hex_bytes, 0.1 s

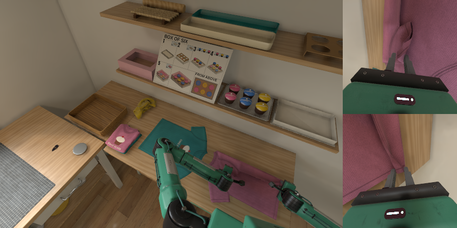R 665 1055 362, 34 70 62, 35 -71 61, 24. L 352 1055 456, 35 70 62, -34 71 -62, 24. Base. Camera 1091, 0 75 66, 100 0 0

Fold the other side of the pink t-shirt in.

8017BD7B7800800800C788018407B5800800800C87800800800
